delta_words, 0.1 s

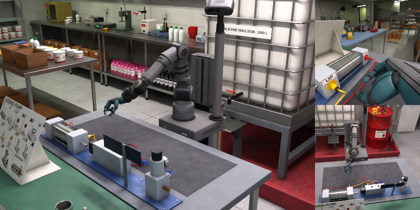R -270 670 1711, -40 70 -59, -82 0 57, 12, tips 13 22 104, 13 58 105, 6 36 62. Base. Camera 1696, -1 34 94, 100 2 0

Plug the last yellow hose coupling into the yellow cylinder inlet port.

R right 5 up 2 away 4 ccw 1 open 1t500500500i500500500m500500500
